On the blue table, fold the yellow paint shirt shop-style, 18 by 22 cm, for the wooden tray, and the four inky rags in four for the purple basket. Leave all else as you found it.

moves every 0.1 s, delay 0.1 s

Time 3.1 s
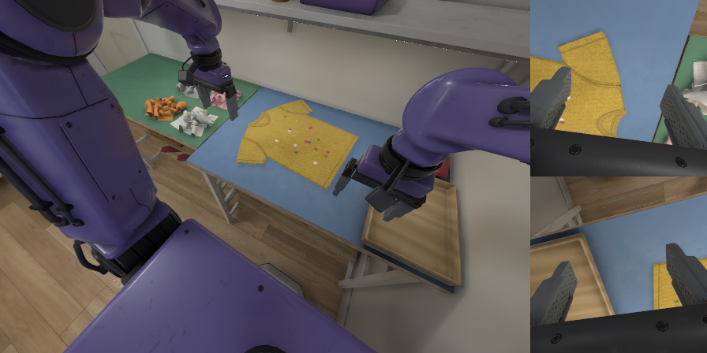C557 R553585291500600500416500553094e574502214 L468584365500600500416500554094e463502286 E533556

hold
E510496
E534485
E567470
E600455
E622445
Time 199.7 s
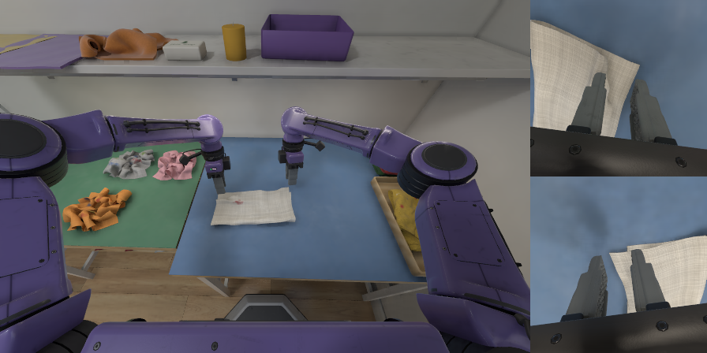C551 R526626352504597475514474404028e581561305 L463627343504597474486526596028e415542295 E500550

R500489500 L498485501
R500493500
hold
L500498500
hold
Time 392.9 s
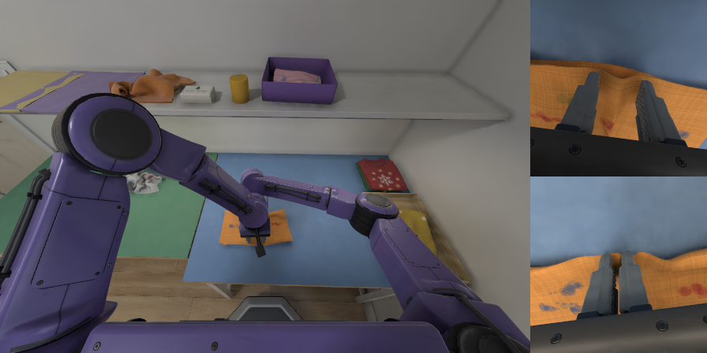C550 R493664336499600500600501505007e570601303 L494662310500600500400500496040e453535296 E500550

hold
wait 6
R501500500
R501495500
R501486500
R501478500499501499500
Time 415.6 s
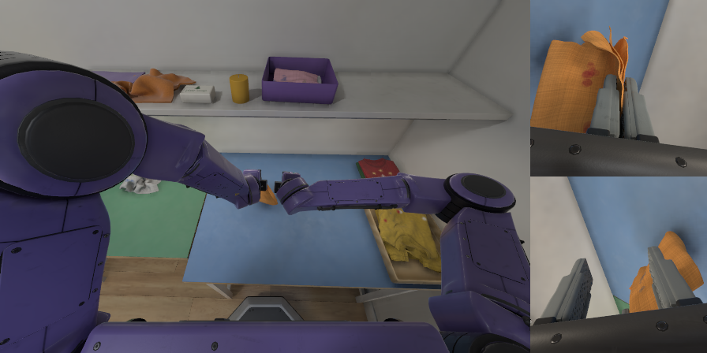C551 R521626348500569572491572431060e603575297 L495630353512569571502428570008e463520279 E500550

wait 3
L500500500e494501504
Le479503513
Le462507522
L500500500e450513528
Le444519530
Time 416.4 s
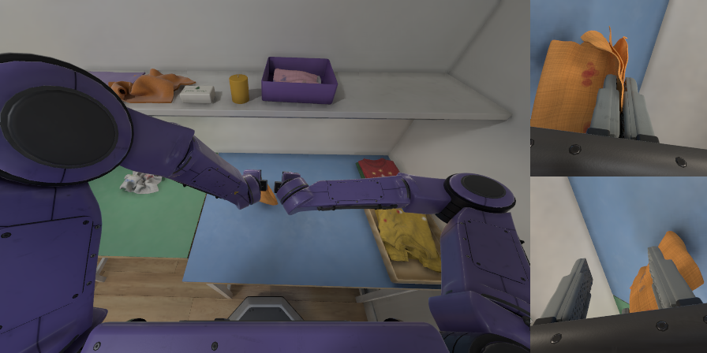C551 R521626348500569572491572431060e603575297 L496630353512569571502428570008e453522284 E500550

Le442526530
Le442533528
Le443539526
R499500500500500501510 L498499501500500501500e451539521
R499500498500501504500 L497498500500501504500e470525512
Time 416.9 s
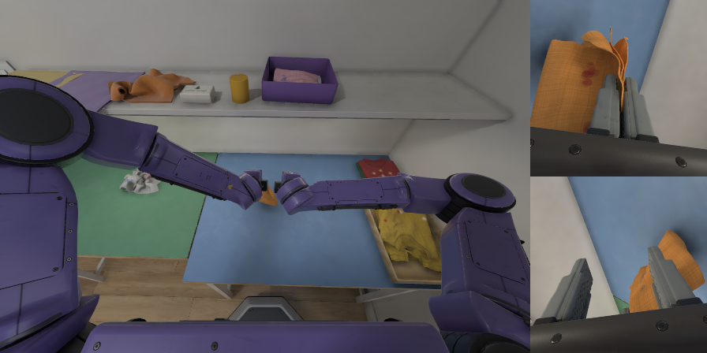C551 R521626348499569572491572431064e603575297 L496630353512570571503429570008e431534295 E500550

R498501496499502507500 L497496500500502508500e491509504
R498502493498503512500 L498493499499504513500
R497502492498504516500 L498490499498505517500
R496502491497505518500 L497489499497505519500
R495502491497505519500 L496489498497505520500
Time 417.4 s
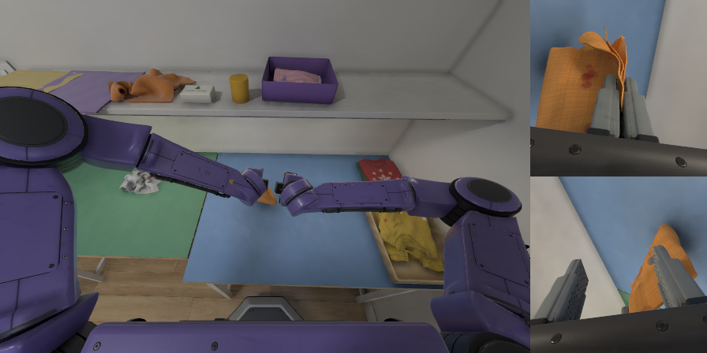C551 R519627346491570571477568430070e606577295 L494627353503572569518432571008e432533295 E500550

R494502490497504520500 L495489498497505520500
R493501490498504520500 L495488499498506520500
R492501490498504520500e513511488 L496489499497506520500
R492501490498505519500e511513489 L496488499497506520500
R491500491497505519500 L496488499497505520500e515495496
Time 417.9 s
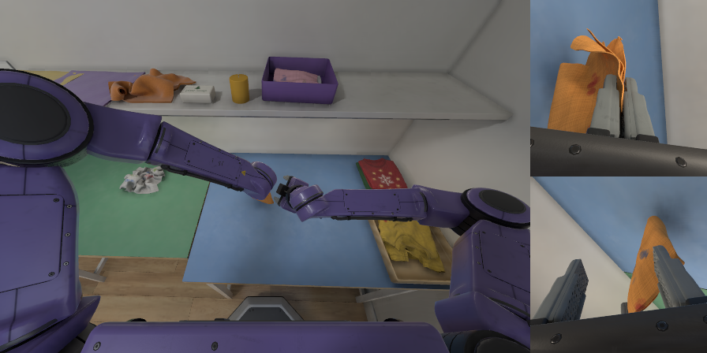C551 R517628342477568569455556430070e612581290 L492623353488574566542443571008e439528292 E500550

R490500490497504519500 L496488498498505520500
R490500490498504520500 L495488499498505520500
R489499490498504520500 L495488499497505520500
R489498490498505520500 L495488499497505520500
R488498491498505519500 L496487499497506520500
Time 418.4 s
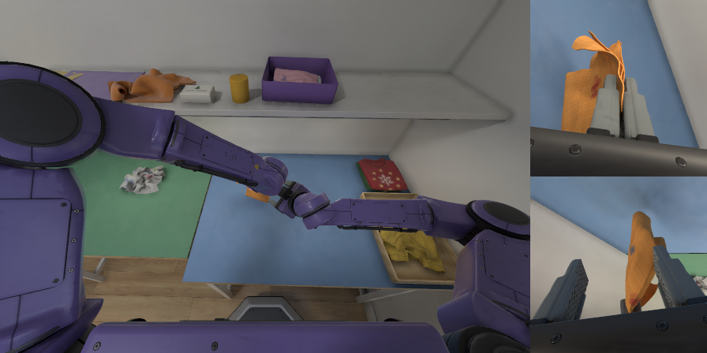C551 R512627338462562569436537432070e615585286 L490617352471570565562462569008e446526290 E500550

R487497491498505519500 L496487499497506520500
R487497491498504519500 L496487499498506520500e515498497
R487497491498504520500 L496487499498505520500e515499497
R487496491498504520500 L496487499498505520500
R486495491498505520500 L496487500497505520500
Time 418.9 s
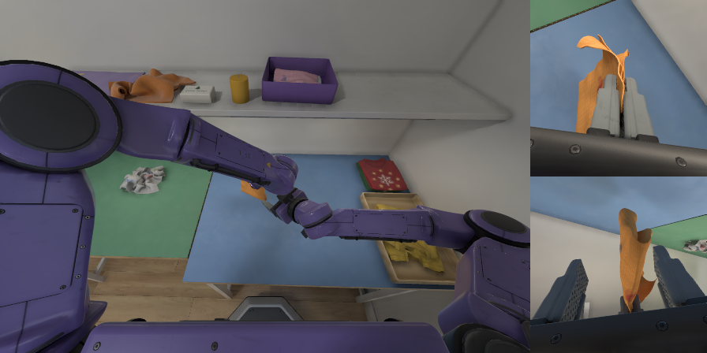C551 R508626334452553570426518436070e617590284 L489613352459564565574481564007e452525288 E500550

R486495491498505518500 L496487500497505519500
R487495493499504515500 L497489500498504516495
R490496495499503511500 L497492500499503512500
R494497497500501507500
L499498500
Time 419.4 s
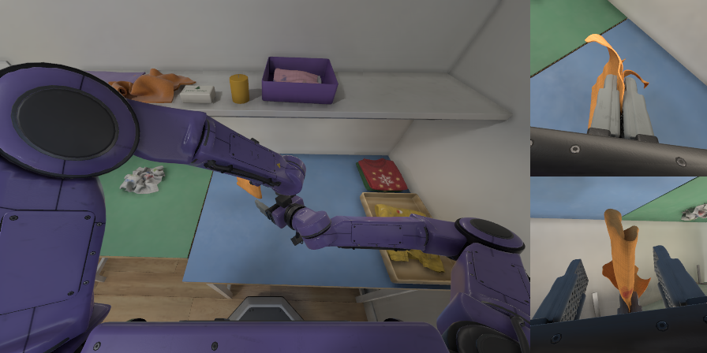C551 R503625332446544571420501439070e616595283 L488609352450556566580499561007e457525287 E500550

hold
R500500500
hold
hold
hold
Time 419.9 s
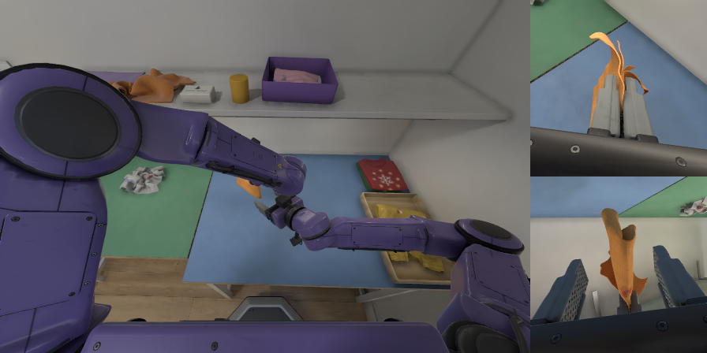C551 R503625332446544571421500439070e616595282 L488609352450556566580500561007e457525286 E500550

hold
hold
hold
hold
hold
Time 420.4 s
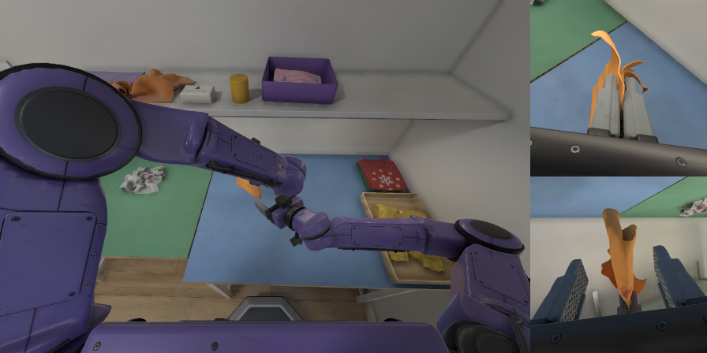C551 R503625332446544571421501439070e616595282 L488609352450556566580500561007e457525286 E500550

hold
hold
hold
hold
hold
